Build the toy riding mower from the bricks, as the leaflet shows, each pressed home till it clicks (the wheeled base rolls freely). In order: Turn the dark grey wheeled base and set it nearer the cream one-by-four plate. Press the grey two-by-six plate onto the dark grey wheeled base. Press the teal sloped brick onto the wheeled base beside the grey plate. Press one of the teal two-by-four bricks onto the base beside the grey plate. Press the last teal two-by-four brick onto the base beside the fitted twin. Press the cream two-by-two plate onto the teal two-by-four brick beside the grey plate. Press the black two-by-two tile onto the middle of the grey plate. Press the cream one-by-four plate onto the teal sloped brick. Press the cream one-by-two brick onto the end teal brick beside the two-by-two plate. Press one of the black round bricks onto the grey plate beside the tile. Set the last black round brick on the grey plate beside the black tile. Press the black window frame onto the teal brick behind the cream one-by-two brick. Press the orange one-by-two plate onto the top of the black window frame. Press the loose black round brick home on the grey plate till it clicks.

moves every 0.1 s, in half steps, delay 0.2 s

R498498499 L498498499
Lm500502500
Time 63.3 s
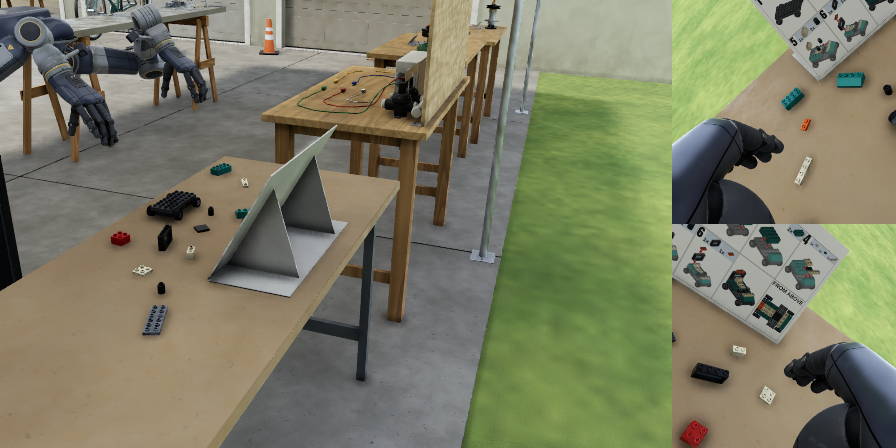C523 R369603596500600500592500460096t515488623i521606624m504606625r487607622l472604602e289594570 L394605708500600500408500540096t515512623i521394624m504394625r487393622l472396602e352595783

Li498500500m500519499r500511501l500502501
R498500501 Li496500500m500544485r500542494l502524507
Li495500500m501556462r502564467l506554496
Lm502543456r503553447l507562468
Li498500500m502520467r502525452l504540454
Lm501505486l502513464
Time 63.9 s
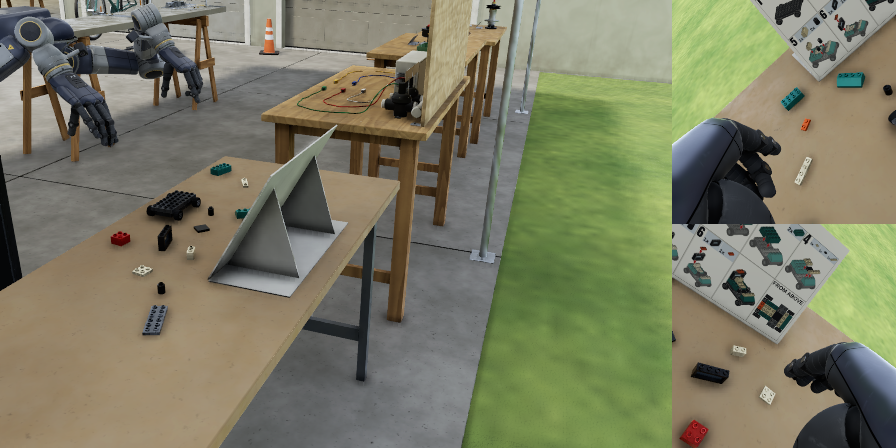C523 R369603596500600500592500460096t515488623i521606624m504606625r487607622l472604602e289594570 L394605708500600500408500539077t515512623i517395624m505446601r488448605l476435606e352595783

Lm501501493r500500493
Lm500500495r500500498
Rm500498500 Ll501500498
Ri498500500m500481499r500489501l500498501
Ri496500500m500456485r500458494l502476507 Ll500500498
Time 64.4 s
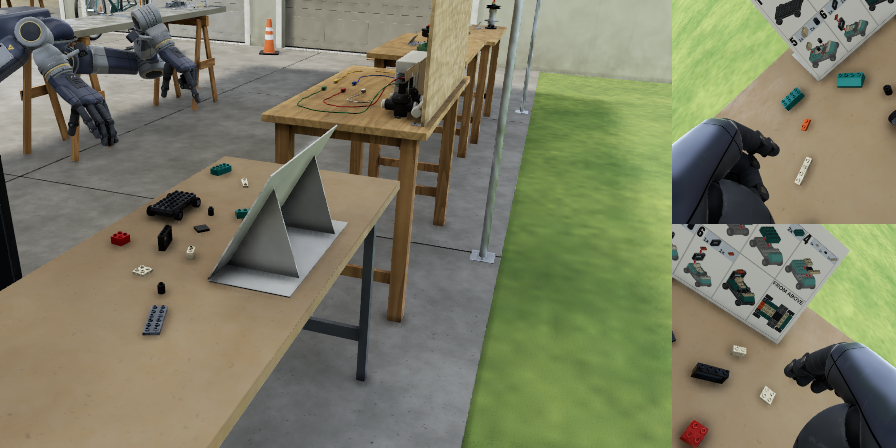C523 R369603596500600500592500460096t515488623i521606624m504606625r487607622l472604602e289594570 L394605708500600500408500539072t515512623i516395624m506457575r490460567l479461563e352595783

Ri495500500m502444462r502436467l506446496 Ll500500498
Ri496500500m502457456r503447447l507438468
Rm502480467r502475452l504460454 Ll500500498
Rm501495486
Rm500498493l501500485
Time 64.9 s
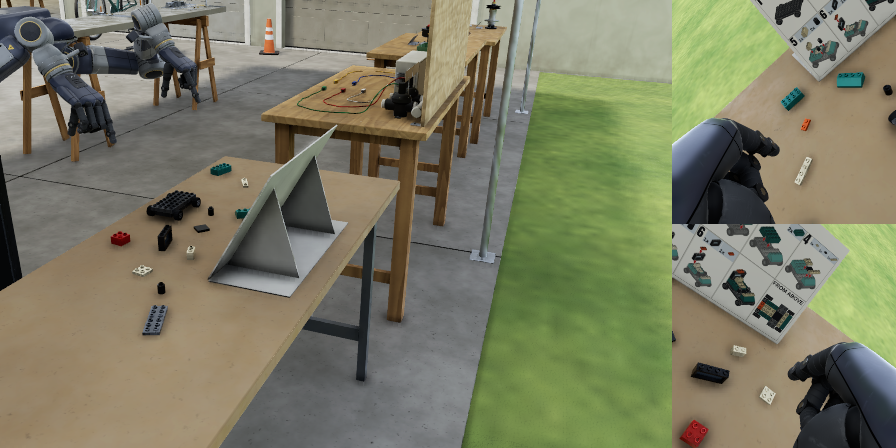C523 R369603596500600500592500460072t515488623i516605624m506546586r490540582l478542588e289594570 L394605708500600500408500539072t515512623i516395624m506457574r490460567l479461561e352595783

Rt500501500i500497501m500500495r500500498l501500494 Lt500499500i500501500
Rt500509501i500486501l501500496 L500510487t500491501i500509501
Rt500512501i500484499 L503526463500498500500t500489501i500511501
Rt500514500i500486496 L505546435500496500500t500492501
Rt500512494i500488485 L509562413500496500500t500498501
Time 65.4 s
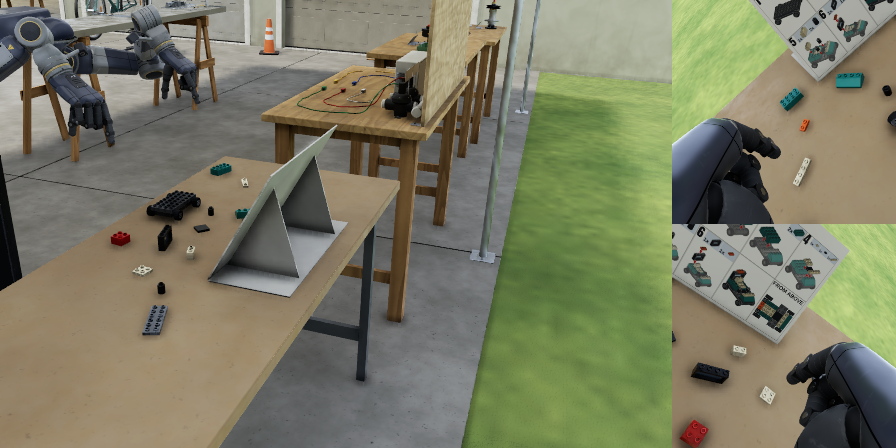C523 R369603596500600500592500460062t515493624i515596626m506543574r490540567l479539560e289594570 L394607706500600500408500539064t515507624i516400625m506457574r490460567l478461559e352595783

Rt500513487i501488484 L511572401501494498500t500490501i500511501m500500499r500500498l501500499e542516431
Rt501512484i501490488 L510574397501492498500t500497500i499501500m500500501r500500499l501500500e541518420
Rt501511487i500497495 L510574397498492499500e536520415
Rt500506493i500498499 L512574397498492499500m500500501r500500501e530522413
L512576399501494498500i500498500e523526409
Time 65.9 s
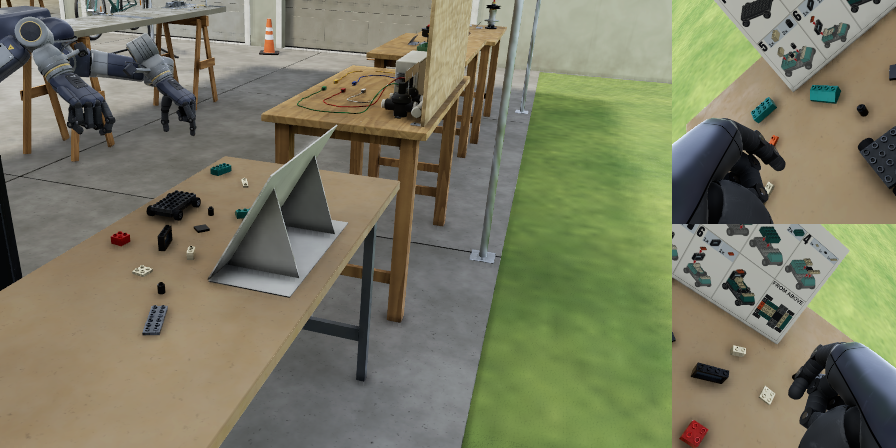C523 R369603596500600500592500460031t516514611i516576608m506543574r490540567l479539560e289594570 L397625681499600501406499534048t515497625i515410626m506457574r490460565l479461559e362599766

Rt500502499r500500499 L510580405501494498500e515528415
Rt500504499i500496499m500500498r500501498l500500498 L507576429e504530437
Rt500501500i500499500m500500501r500501500l501500500 L503568461e498530466
Rm500500501l500500501 L502546488498498499500
Rm500500501r500500501l500500501 L500518500
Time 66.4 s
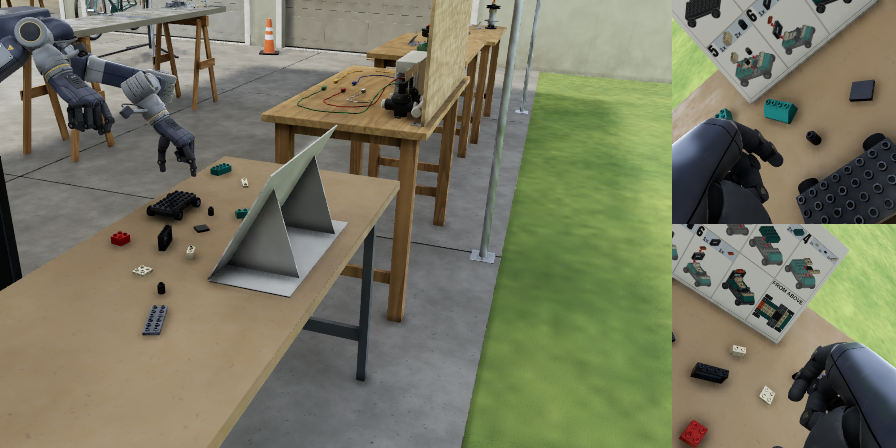C523 R369603596500600500592500460023t516520606i516573607m506544573r490540565l479539559e289594570 L401646658500600501404499530053t515499624i515407625m506457575r490460566l479461559e368606744

Ri500501500
hold
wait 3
R497498503
L498498501
hold
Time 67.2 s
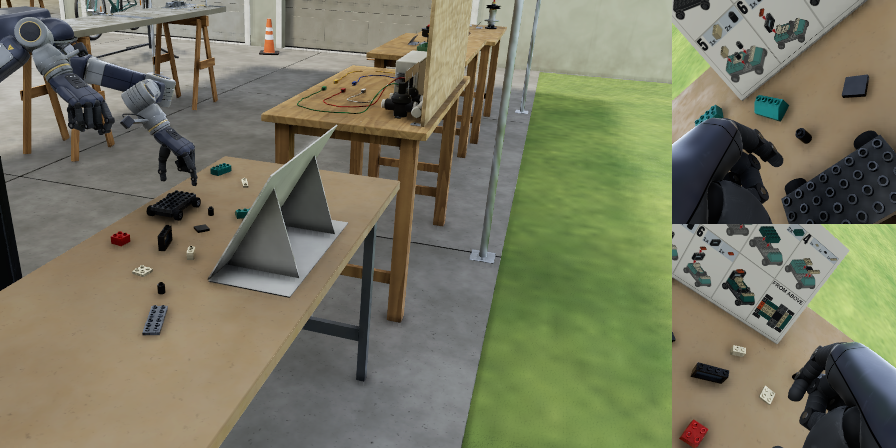C523 R369603596500600500592500460024t516520606i516574607m506543574r490540566l478539560e289594570 L401650657500600500404500529053t515499624i515407625m506457575r490460566l479461559e367609743

R498498501
hold
L498500499
L494506486
L489518474
L487534467501500498500
L488546469
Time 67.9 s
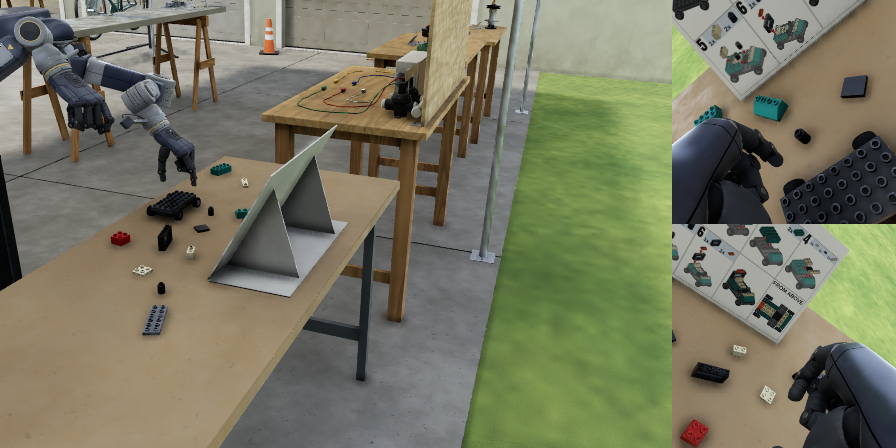C523 R369603596500600500592500460024t516520606i516574607m506543574r490540566l478539560e289594570 L401651656500600500404500529053t515499624i515407625m506457575r490460566l479461559e368609742

L493546483
L497538497498500499500e495514496
L499520502
hold
hold
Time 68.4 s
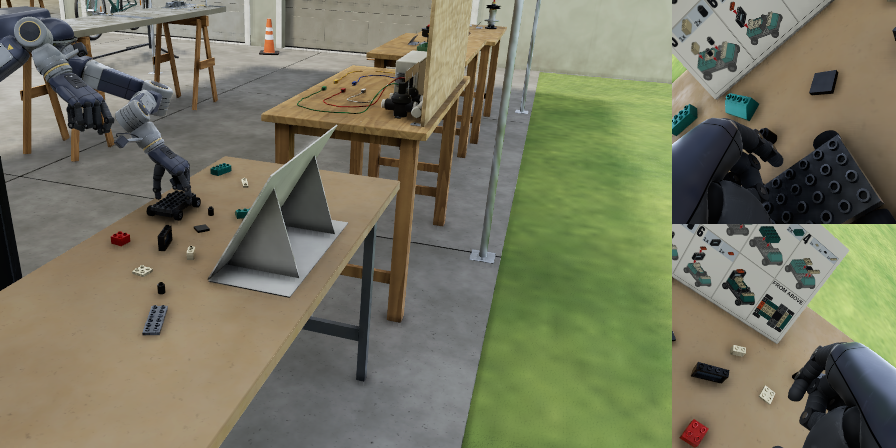C523 R369603596500600500592500460024t516520606i516574607m506543574r490540566l478539560e289594570 L399661650500600500404500529053t515499624i515407625m506457575r490460566l479461559e366614737

L498498501i500501500
Lt500495500i500505500
hold
Li500505500
Lt500496500i500505500
Lt500496500i500505500
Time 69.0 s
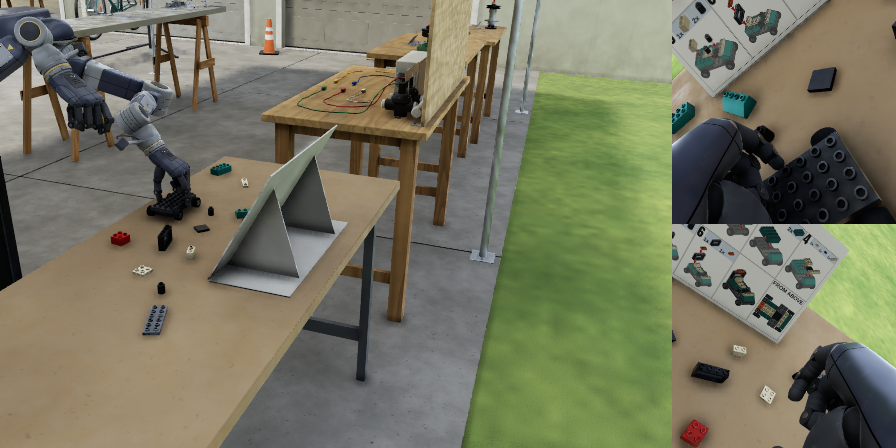C523 R369603596500600500592500460024t516520606i516574607m506543574r490540566l478539560e289594570 L399662650500600500404500529046t515495624i515411625m506457575r490460566l479461559e366614737

Lt500496500i500505500
Lt500496500i500501500
Lt500501500i500501500
Lt500492500i501509500m500500498r500500499l500500499
Lt501484499i502518499m500500497r500500497l500500498
Lt501478497i502523497m500500497l501500497
Lm500500497r500500497
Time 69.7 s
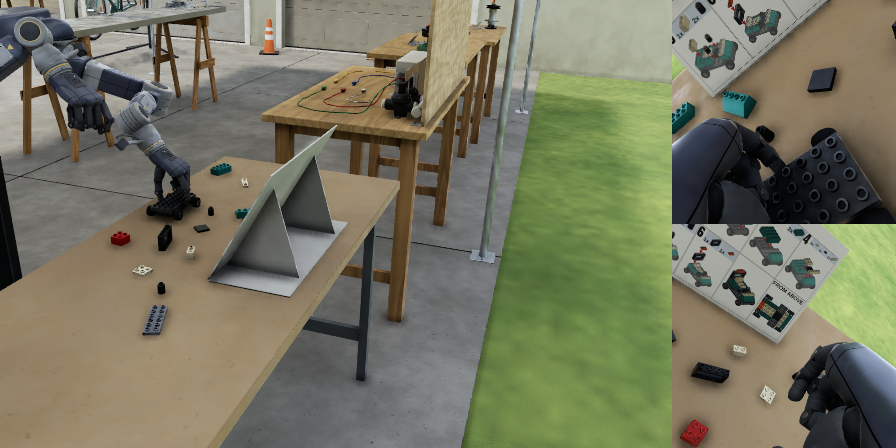C523 R369603596500600500592500460024t516520606i516574607m506543574r490540566l478539560e289594570 L399662650500600500404500529040t515491625i515416625m506457574r490460566l479461559e366614737

Lt501477497i501523497m500500497r500500497l501499497
Lm500500497r500500497
Lm500500497r500500497l500500498
Lm500500497r500500497l500500498
hold
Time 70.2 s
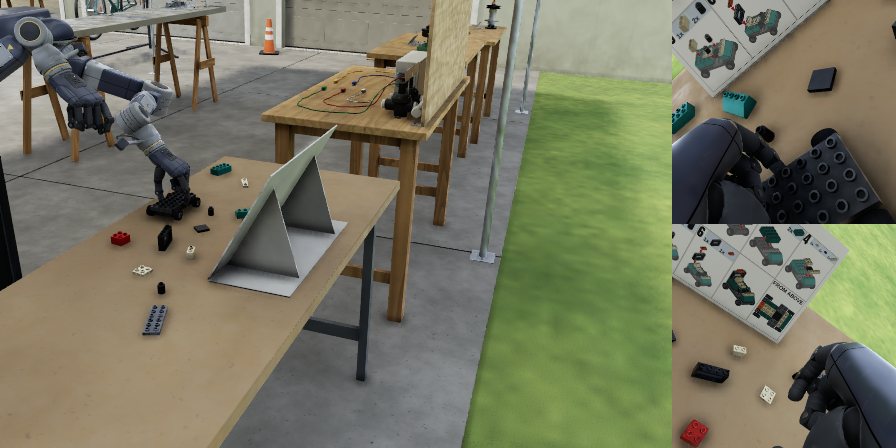C523 R369603596500600500592500460024t516520606i516574607m506543574r490540566l478539560e289594570 L399662650500600500404500529038t515490624i515418625m506456569r490460561l479460555e366614737

L498484506500502500500t502477497m500500497r500499497l500499498
L497460511500508500500
L494444540500520500500m500500497
L490440576500538500500m500499498r500499499l500499499e493476598
L484444602500550500500e478476629
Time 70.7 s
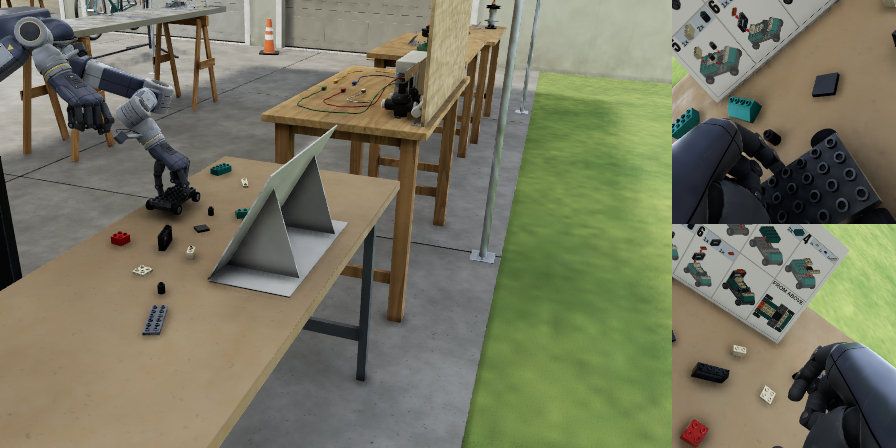C523 R369603596500600500592500460024t516520606i516574607m506543574r490540566l478539560e289594570 L398657651500600500406500533038t515490624i514418626m506456565r490459557l479460552e367613738

L481452611499554502500
L483460597499546502500m500499499r499499499l500499499
L488468576500532500500
L492480546500518500500
L496492520
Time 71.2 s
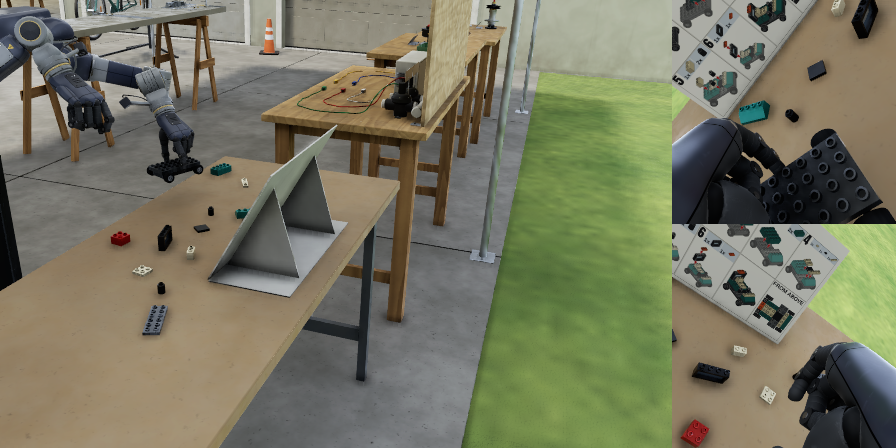C523 R369603597500600500592500461024t516520606i516574607m506543574r490540566l478539560e289594570 L394644677500600500427500569039t515490624i514418626m506455563r490458556l478458551e359608769

hold
hold
hold
hold
R498496501
R498488501e502490501 L498490499e502484499
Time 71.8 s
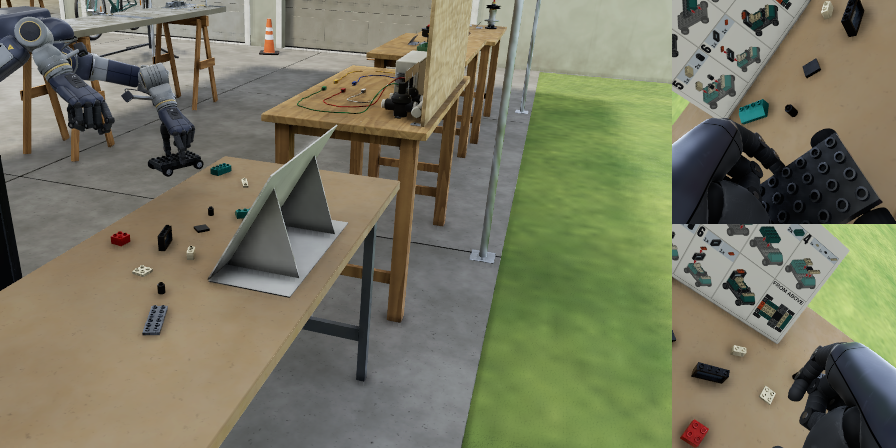C523 R369603596500600500592500460024t516520606i516574607m506543574r490540566l478539560e289594570 L394643681500600500431500572039t515490624i514418626m506455562r490458556l478458551e355608775

R498476501e500476500 L498474499e502470499
R498462499e500464500 L498460501e503460497
R498450499e504456501 L498450501e503456497
R498446501e504454501 L498446501e503454497
R498454501e502456501 L498452499e503456497
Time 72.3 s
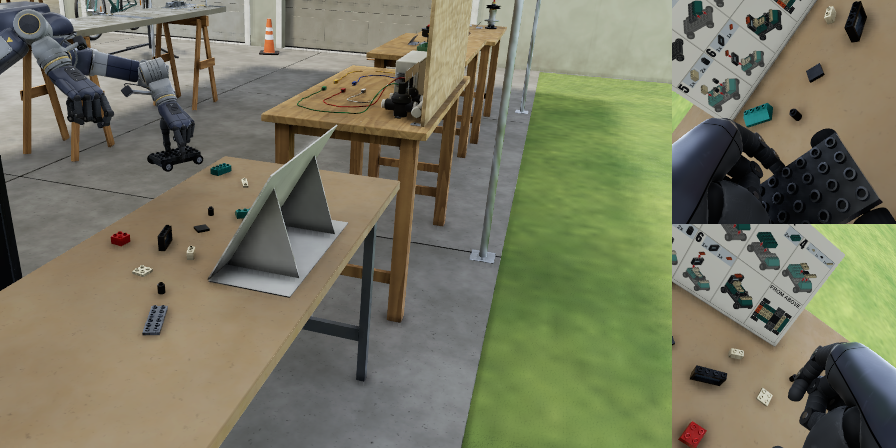C523 R369598596500600500592500460024t516520606i516574607m506543574r490540566l478539560e289589570 L394638681500600500431500572039t515490624i514418626m506455562r490458556l478458551e355602775

R498460499e500462500 L498460499e503460497
R498462499e502464501 L500462500e501464496
R498460501e502462501 L498460501e501462496
R498460501e502462501 L498460501e501462498
R498462501e500464500 L498462501e501462498
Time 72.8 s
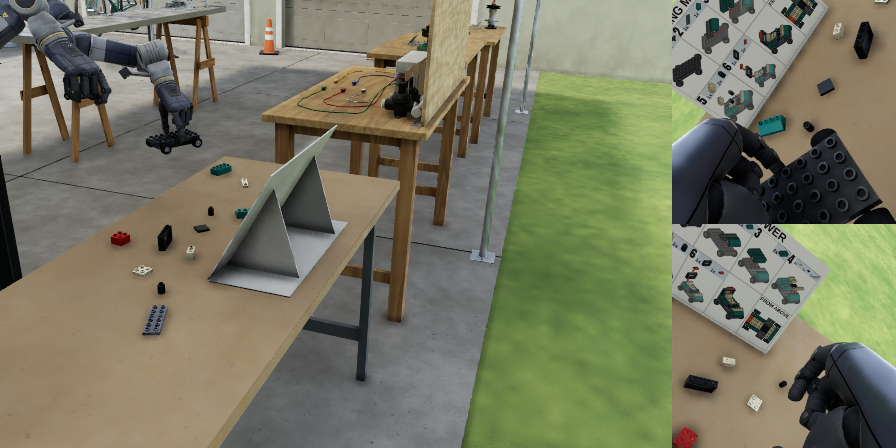C523 R369586596500600500592500460024t516520606i516574607m506543574r490540566l478539560e290577570 L394625681500600500431500572039t515490624i514418626m506455562r490458556l478458551e356591775

R498464499e500464500 L498464499e501462496
R498474499e498470499 L498472499e499466498
R498486501
R498496501 L498496501
hold
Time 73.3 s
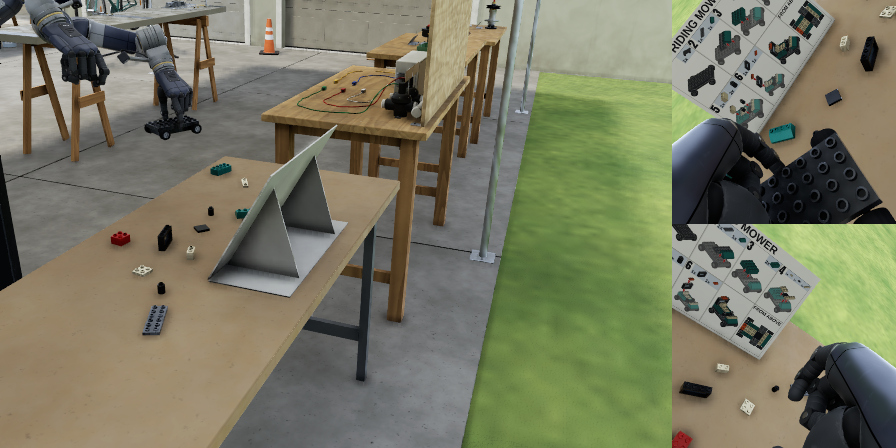C523 R369576596500600500592500460024t516520606i516574607m506543574r490540566l478539560e289567570 L394616681500600500431500572039t515490624i514418626m506455562r490458556l478458551e355581775

hold
hold
hold
Lt500477497r500499500 B504499500
B511498500
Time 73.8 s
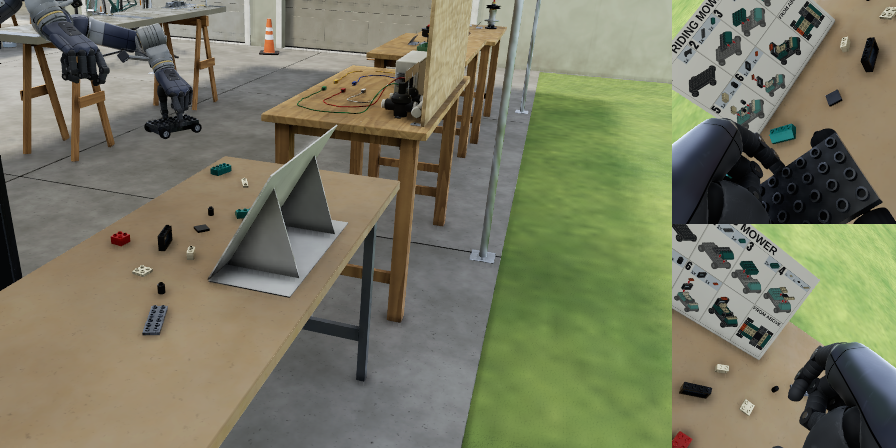C523 R369576596500600500592500460024t516520606i516574607m506543574r490540566l478539560e289567570 L394616681500600500431500572039t515490624i514418626m506455562r490458556l478458551e355580775

B519496500
B527495500
B535493500
B541492500
B546491500
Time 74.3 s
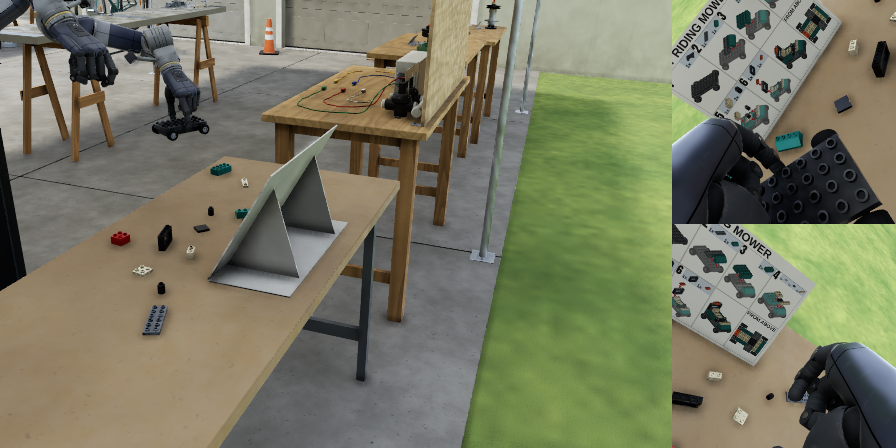C523 R377576591500600500592500460024t516520606i516574607m506543574r490540566l478539560e296567566 L401616676500600500431500572039t514490624i514418626m506455562r490457556l478458551e362580770

B550490500
R496498501 B552489501
B553489501
B554489500
B553490500
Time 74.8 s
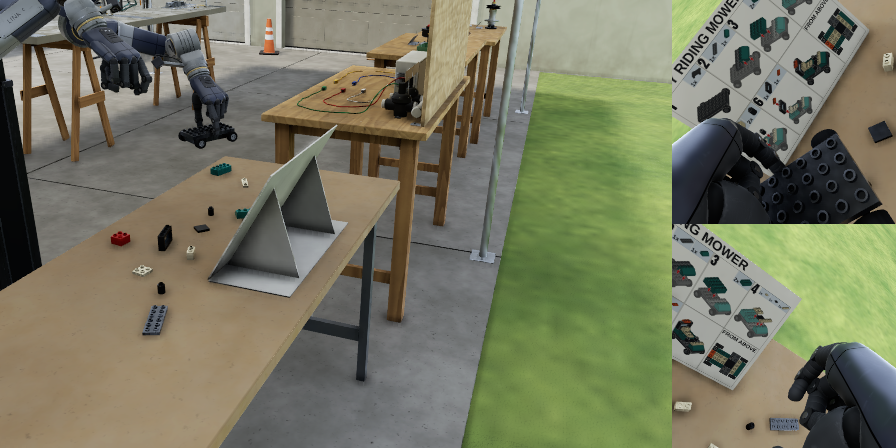C523 R399576576500600500592500461024t516520606i516574607m506543574r490540566l478539560e317567551 L424616660500600500431500572039t514490624i514418626m506455562r490457556l478458551e383580756

B550490500
B546491500
B541492500
B535493500
B529494500
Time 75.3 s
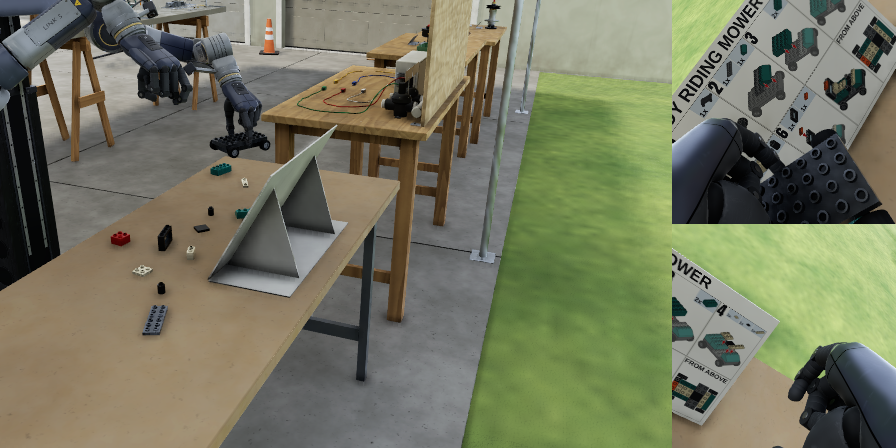C523 R422576560500600500592500461024t516520606i516574607m506543574r490540566l478539560e340567535 L447616645500600500431500572039t514490624i514418626m506455562r490457556l478458551e406580740

B521496500
B512497500
Lt502477497 B505499500
hold
hold
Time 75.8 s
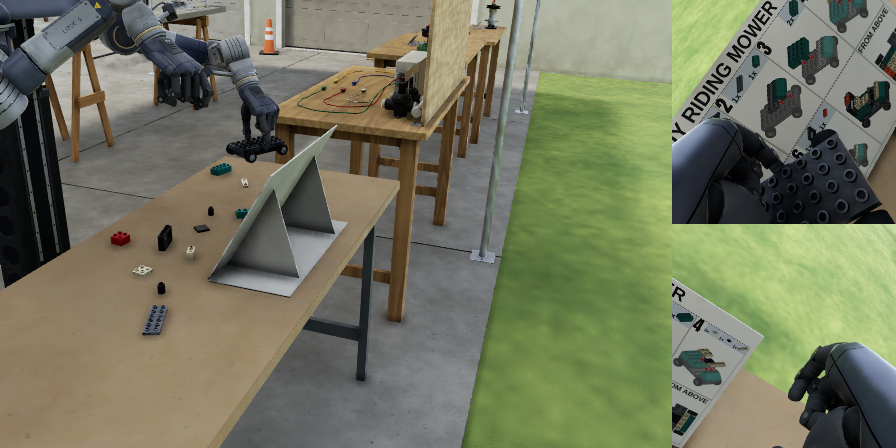C523 R433576553500600500592500461024t516520606i516574607m506543574r490540566l478539560e352567527 L457616638500600500431500572039t514490624i514418626m506455562r490457556l478458551e418580732

hold
hold
L501500498
hold
hold
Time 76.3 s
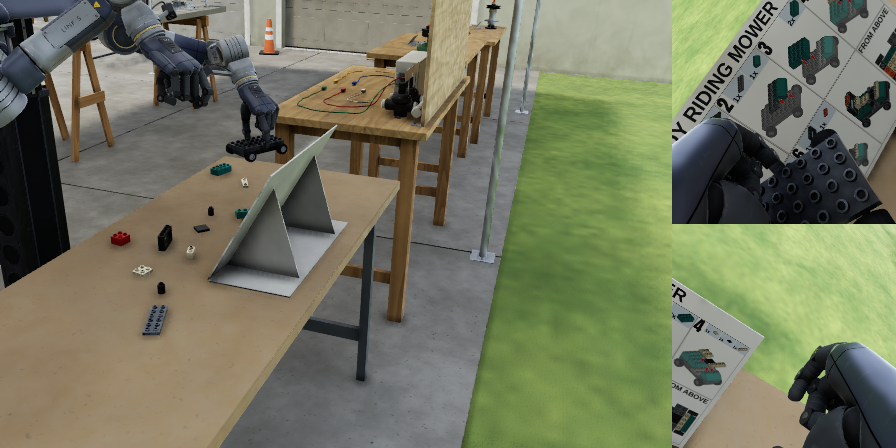C523 R432576553500600500592500461024t516520606i516574607m506543574r490540566l478539560e352567527 L457616638500600500431500572039t514490624i514418626m506455562r490457556l478458551e418580732

R496502499 L495496503
R494524486500498500500 L488488513500506500500
R491550468500494500500 L475486526500514500500
R488576450500488500500 L457514546500528500500
R484594441500484500500e438570492 L440546561500544500500
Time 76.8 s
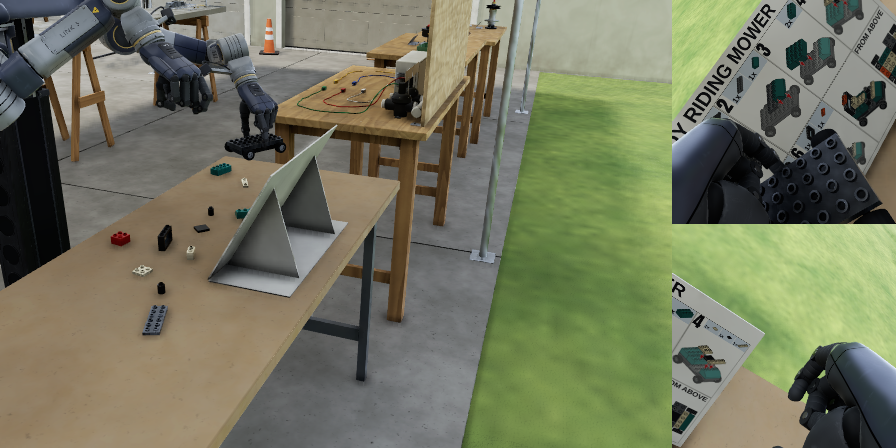C523 R432580551500600500592500462024t516520606i516574607m506543574r490540566l478539560e351569527 L455614640500600500433500574039t514490624i514418626m506455562r490457556l478458551e418580733

R484604437501482498500e432572498 L433564570500556500500
R482606436501480498500e436568506 L434568572500562500500
R484606435500478500500e442564512 L436568568500566500500
R485606433498476499500e452556515 L438570567500566500500
R485606433498476499500e461548518 L438574567500566500500
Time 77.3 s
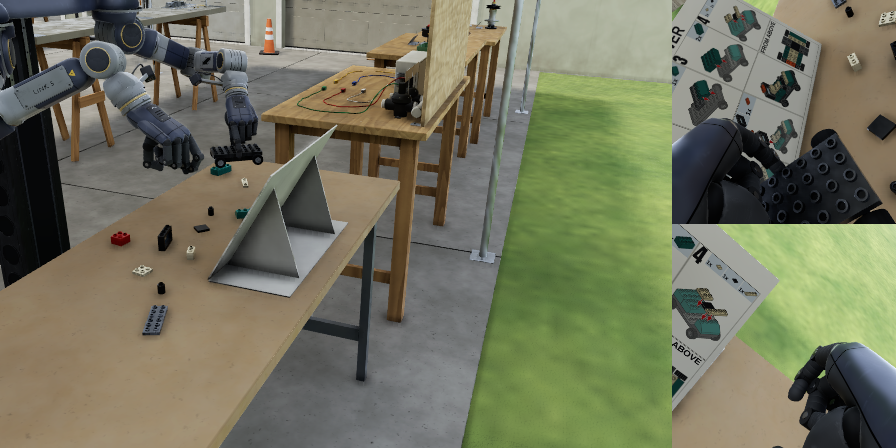C523 R428606534500600501597500477024t516520606i516574607m506543574r490540566l478539560e335587525 L439629657500600500473500596039t514490624i514418626m506455562r490457556l478458551e398589747

R484606435500478500500e471542520 L441578566500564500500
R484606435500478500500e482536520 L447584557500558500500
R484606435499478498500e491530516 L456590547502548501500
R485604439499482498500e502524515 L472580529502530501500
R487602446498484499500 L490562514502514501500
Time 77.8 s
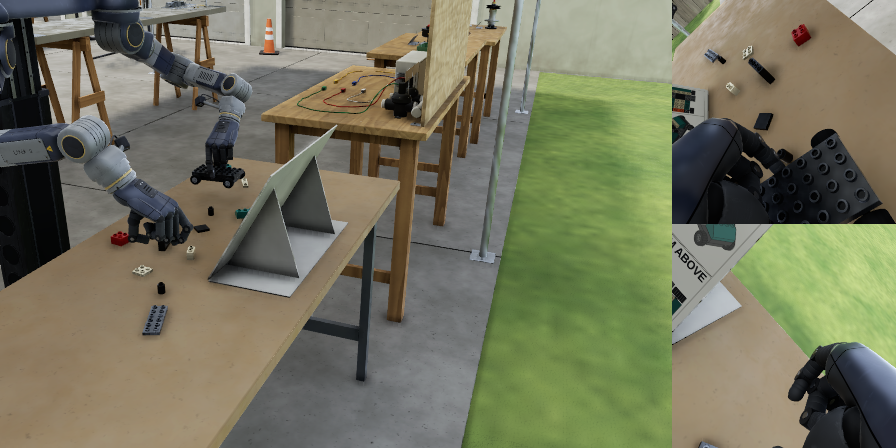C523 R425636516499600501600501499024t516520606i516574607m506543574r490540566l478539560e325599530 L424650673500600499529501596039t514490624i514418626m506455562r490457556l478458551e382595752

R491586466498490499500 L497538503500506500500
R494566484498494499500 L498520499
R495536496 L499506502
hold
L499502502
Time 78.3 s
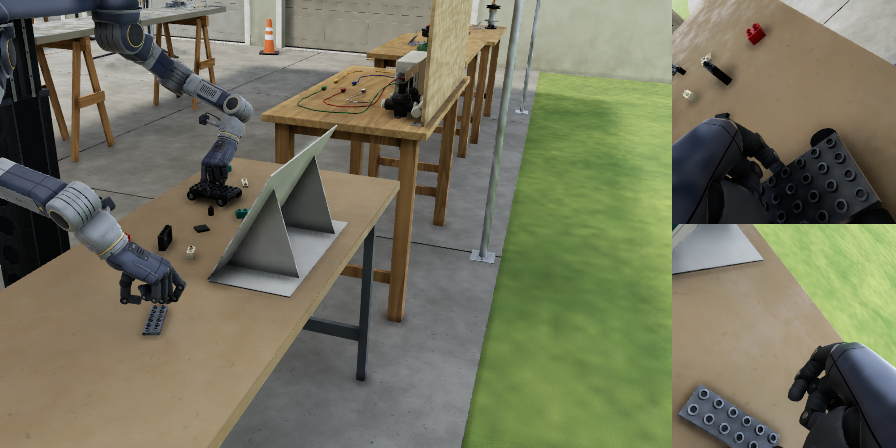C523 R423659506500600500600500509024t516520606i516574607m506543574r490540566l478539560e328605534 L421662675500600499540501592039t514490624i514418626m506455562r490457556l478458551e380600750

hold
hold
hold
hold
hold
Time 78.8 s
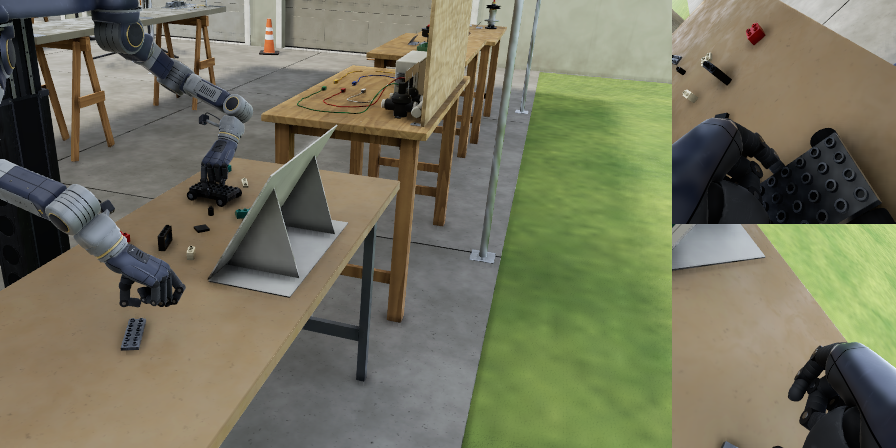C523 R423659506500600500600500509024t516520606i516574607m506543574r490540566l478539560e328606535 L421662675500600499540501592039t515490624i514418626m506455562r490457556l478458551e380600750

R493488483 L498500501t502485499i502515498
R482480463500498500500 L498498501t500497500i500504500
R471474443500494500500 Lt500501500i500499500
R466478433500492500500 L500492500t500502500i500498500
R475502451 L500474500t500503500i500497500
R488528478 L500454500500492500500t500505500i500495500m500500501r500500501l500500501
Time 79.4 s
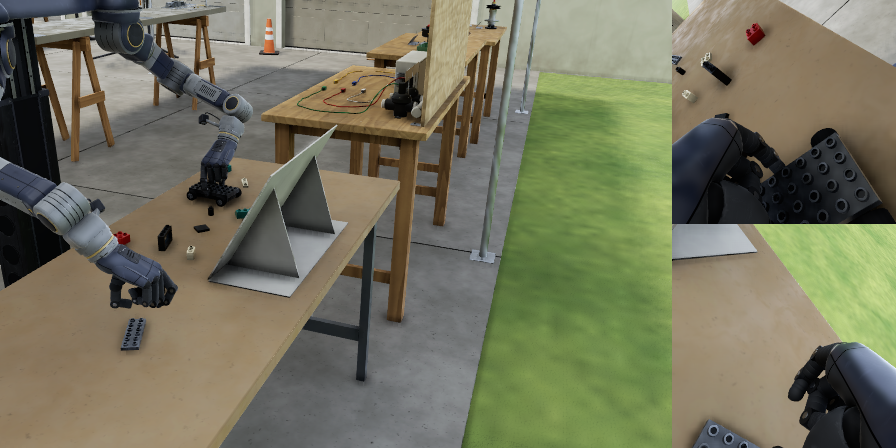C523 R419656499500600500599500511024t516520606i516574607m506543574r490540566l478539560e328603533 L421662675500600499540501592041t515492624i514416626m506455562r490457556l478458551e380600750

R495524494 L507446498500472500500t500507500i500492500m500501505r500501502l500502504
L514448494500452500500m500502507r500502506l500501503e475488515
L517452491500444500500m500502507r500501504l501501504e473490513
L517458491500444500500m500501507e476494510
L517464491500452500500m500500505r500500502l501502504
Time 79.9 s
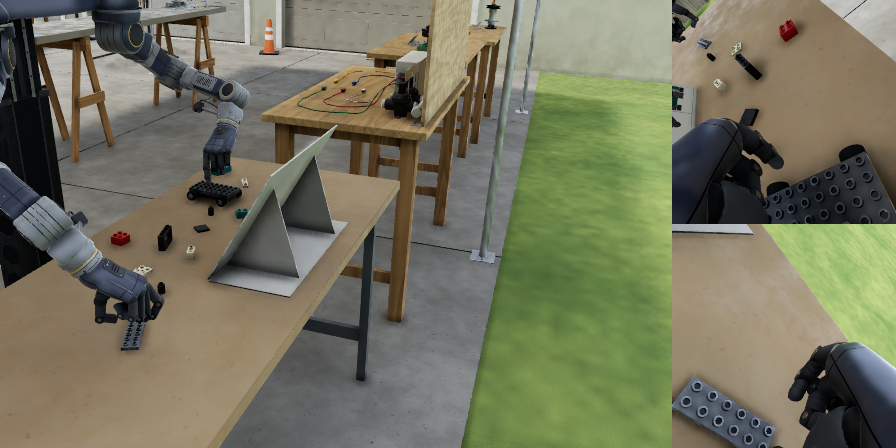C523 R416659492500600500599500513024t516520606i516574607m506543574r490540566l478539560e330601532 L423651674500600499521501598052t515499624i514408626m506456567r490459559l478459553e377597753

L515468492500466500500r500500502
L509480497500482500500r500500502l501501503
L502494499r500500502l500500502
Lr500500502
Ll500500501
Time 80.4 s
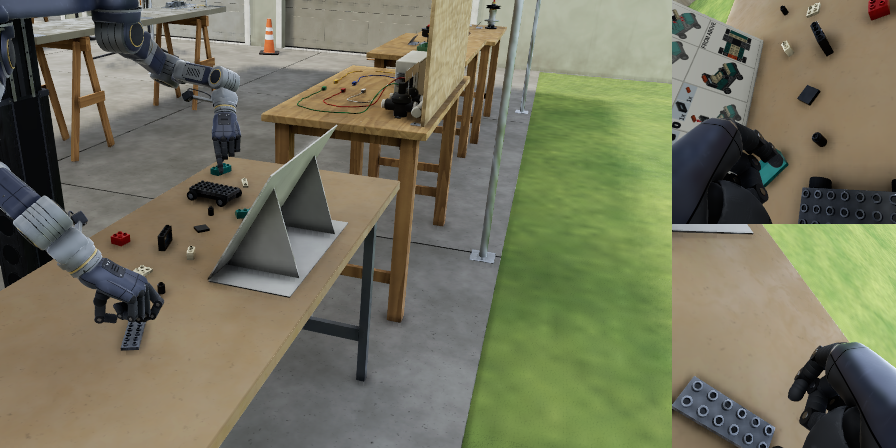C523 R416659492500600500599500513024t516520606i516574607m506543574r490540566l478539560e330601532 L428642672500600500484500599053t515500624i515407625m506457574r490459563l479461558e373596755

Lr500500501
Lr500501501
L498500501
hold
L498500501
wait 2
R497508516e492504500
R495522530
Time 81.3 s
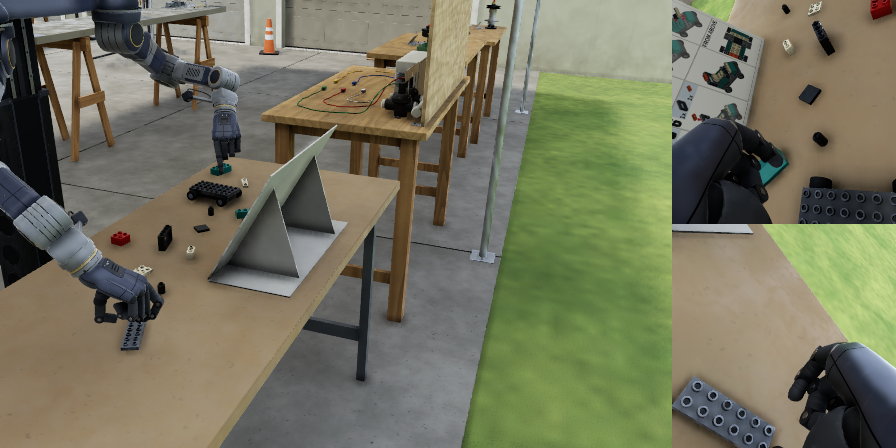C523 R416659492500600500599500513024t516520606i516574607m506543574r490540566l478539560e330601532 L428643672500600500484500599053t515500624i515407625m506457574r490460566l478461560e373596754

R493538536500498500500
R493548536
R495550524
R498542508
R498524501
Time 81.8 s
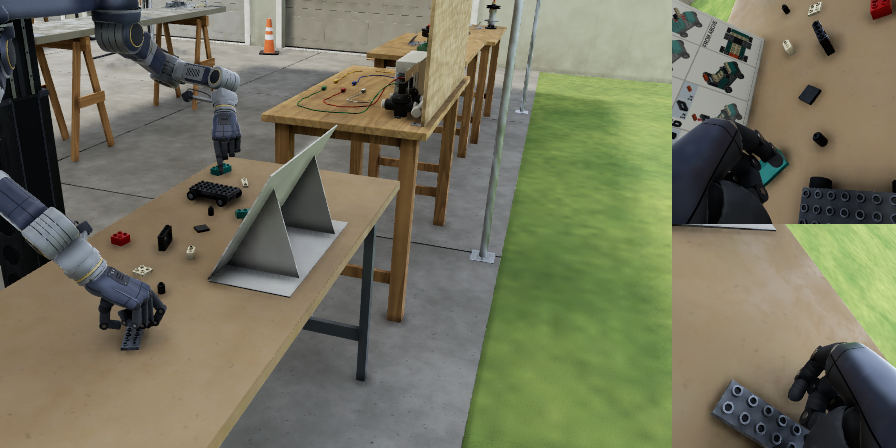C523 R415668499500600500599500514024t516520606i516574607m506543574r490540566l478539560e327606535 L427643672500600500484500599053t515500624i515407625m506457574r490460566l478461560e373596754

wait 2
R498506501
Rt501503500i500497501
Rt501504500i500496501
hold
Ri500496501
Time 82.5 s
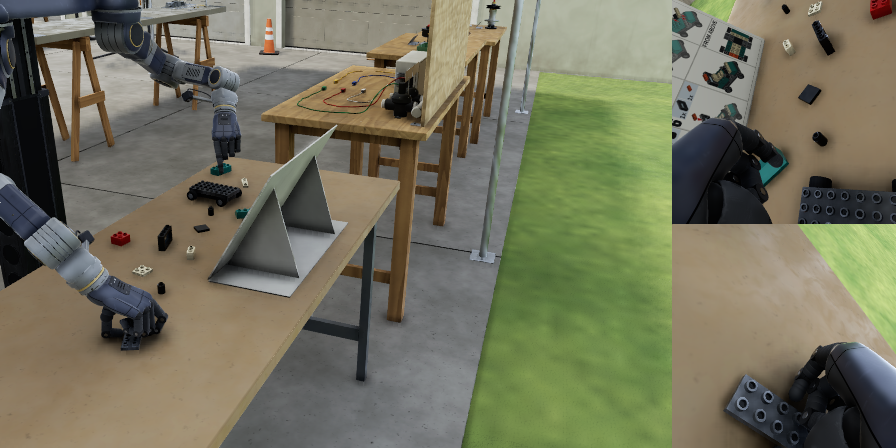C523 R415672499500600500599500514024t516520606i517574606m506543574r490540566l478539560e328608536 L427643672500600500484500599053t515500624i515407625m506457574r490460566l478461560e373596754

Rt500503500i500496501
Ri500496501
Rt500503501i500496501
Rt500501500i500499500
Rt501505499i501495499m500500497r500500497l501500498
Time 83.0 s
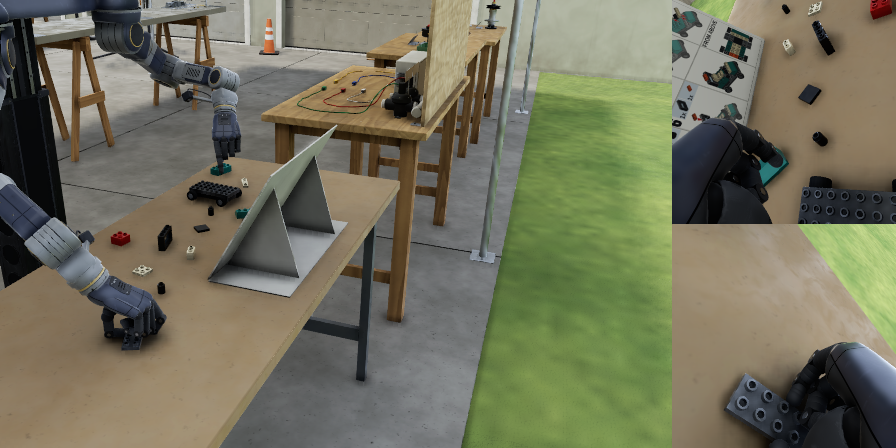C523 R416672499500600500599500514016t516524606i517568607m506543574r490540566l478539560e328608536 L428643672500600500484500599053t515500624i515407625m506457574r490460566l478461560e373596754

R496506501t501509497i501491496
Rt501510497i502490496m500500497r500500497l501500497
Rt501511496i502488496m500500497r500500497l501500497
Rm500500497r500500497
Rm500500497r500500497l501500498
Rm500500497r500500497l500500498
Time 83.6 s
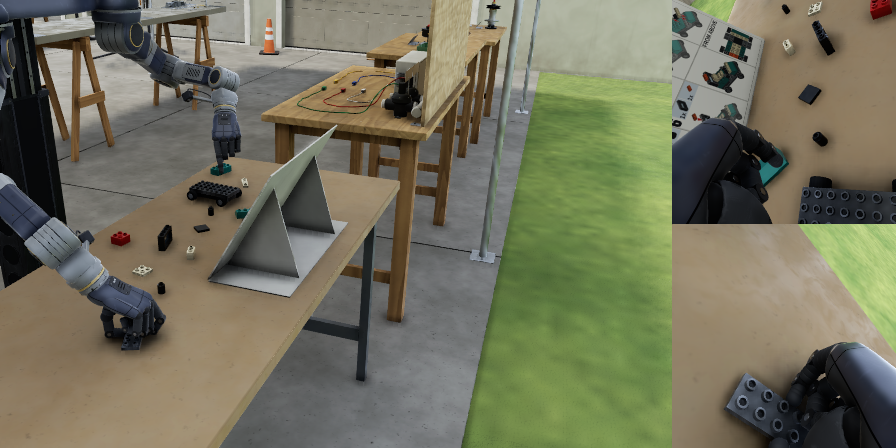C523 R415672499500600500599500514015t517525606i518568607m506544570r490540562l479539556e328608536 L427643672500600500484500599053t515500624i515407625m506457574r490460566l478461560e373596754

R497502503
R497482510502502501500m500500497r500501497l500500498
R496460522502504501500
R496454555500512500500t501511496m500500497r500501498l500501498e452514506
R493462592500518500500e441528522
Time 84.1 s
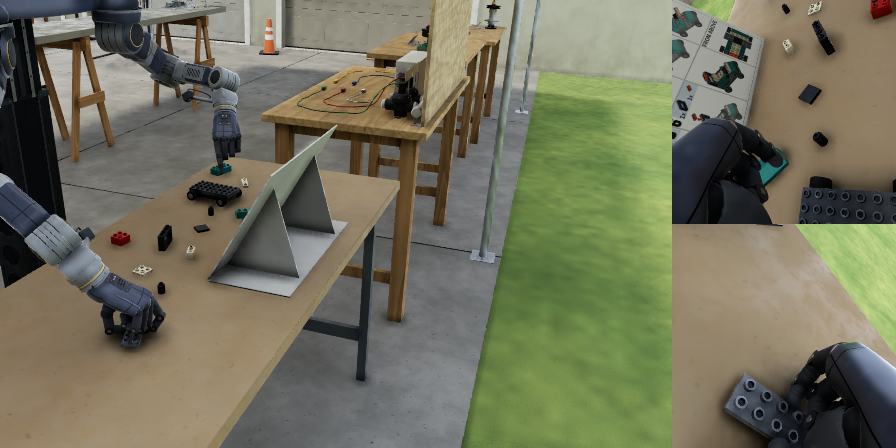C523 R415669500500600500599500513015t517525606i517567607m506544566r490541558l479539553e327608536 L428643672500600500484500599053t515500624i515407625m506457574r490460566l478461560e373596754

R493472613500524500500
R495480620500528500500m500501499r500501499l500501499
R498486625502530501500
R497486622502532501500
R495486620502532501500r499501499l500501500
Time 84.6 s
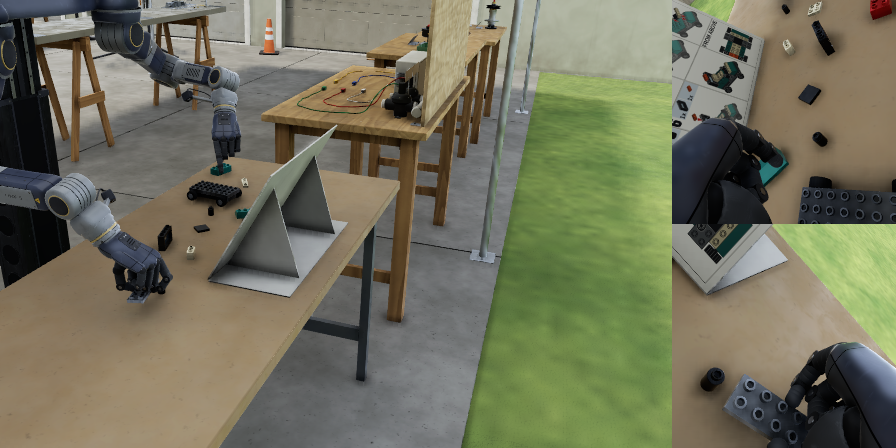C523 R414662527500600500600500493015t517525607i517567607m506544563r490542557l478541551e314616544 L427643672500600500484500599053t515500624i515407625m506457574r490460566l478461560e373596754

R495486620500530500500e503540572
R495486620499526502500e508534569
R493486619499522502500e513530567
R493488619500514500500e513524560
R493488619500506500500e515516548
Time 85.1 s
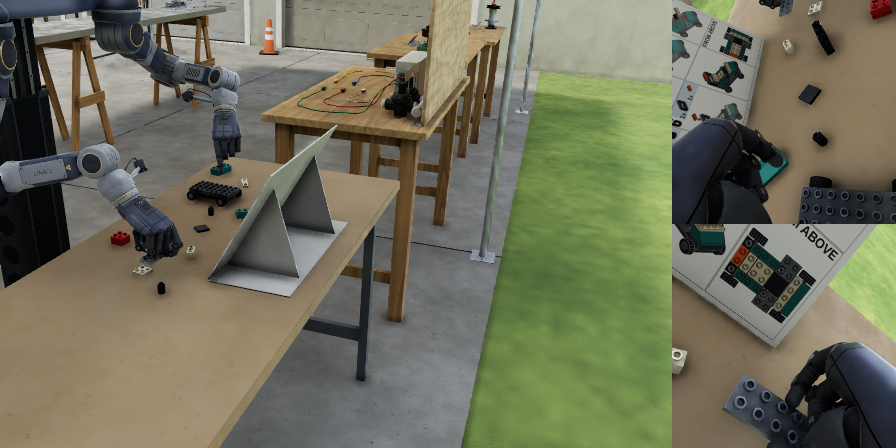C523 R412658560500600501594501466016t517525607i517567607m506545563r490543556l478542551e312629564 L428643672500600500484500599053t515500624i515407625m506457574r490460566l478461560e373596754

R493488619e518510537
R494488617e527506523
R493490615e536502505
R493490615e552496488
R493490613e570490481
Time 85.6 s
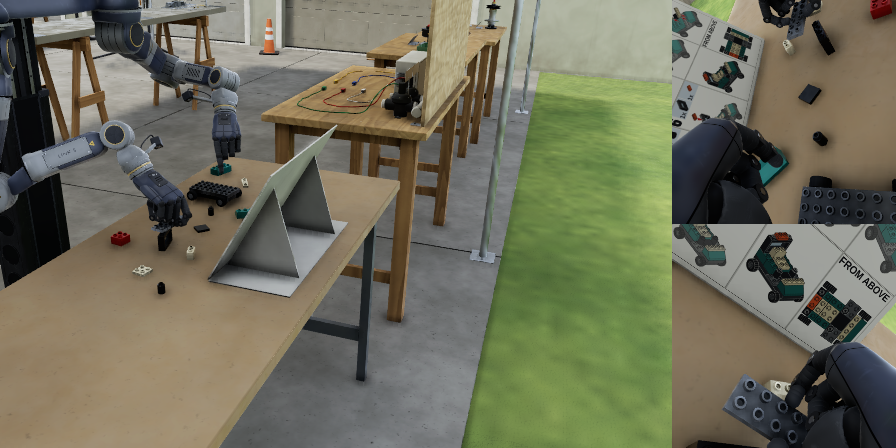C523 R411655593500600501592501462016t517525607i517567607m506545563r490543556l478542551e317633577 L428643672500600500484500599053t515500624i515407625m506457574r490460566l478461560e373596754

R495492613e584486486
R495506594e569488500
R496520570
R495518538
R496506513
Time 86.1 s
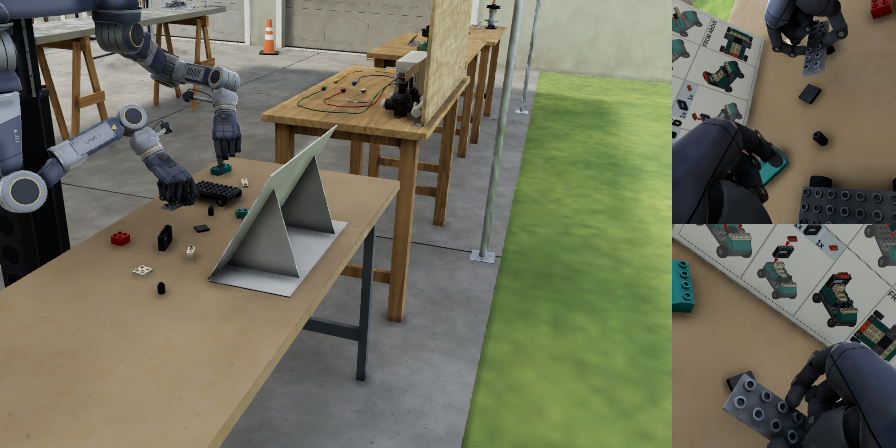C523 R409655620500600500592501462016t517525607i517567607m506545563r490543556l478542551e334631575 L428643672500600500484500599053t515500624i515407625m506457574r490460566l478461560e374596754

hold
hold
hold
hold
B500502500
B499511500
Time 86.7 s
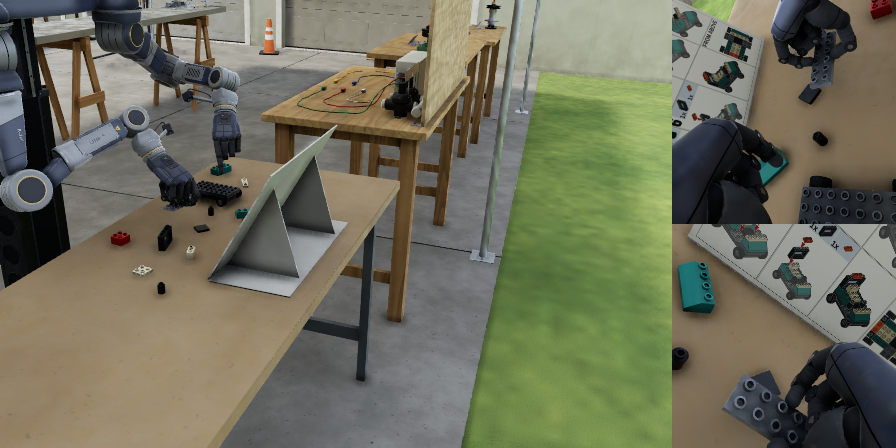C523 R409656624499600501592501462016t517525607i517567607m506545563r490543556l478542551e337630576 L428643672500600500484500599053t515500624i515407625m506457574r490460566l478461560e373596754

B498523500
B496535500
B495545500
B495553500
B495556500
